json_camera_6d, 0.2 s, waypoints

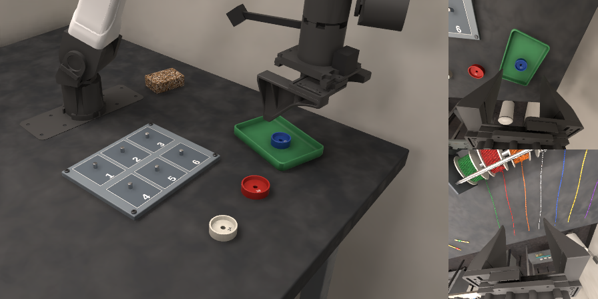R -387 206 221, 3 85 52, 70 -39 59, 75. L 88 -66 746, -5 82 57, 69 -39 61, 75. Camera 434, 4 -82 -57
{"right": {"position": [-0.387, 0.206, 0.221], "rotation": [-0.709, -0.353, 0.610, 0.704, -0.388, 0.594], "gripper": 0.075}, "left": {"position": [0.088, -0.066, 0.746], "rotation": [-0.721, -0.421, 0.550, 0.691, -0.385, 0.611], "gripper": 0.075}}

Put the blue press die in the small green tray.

{"right": {"position": [-0.387, 0.206, 0.221], "rotation": [-0.709, -0.353, 0.610, 0.704, -0.388, 0.594], "gripper": 0.075}, "left": {"position": [0.088, -0.089, 0.731], "rotation": [-0.721, -0.423, 0.549, 0.691, -0.384, 0.612], "gripper": 0.075}}
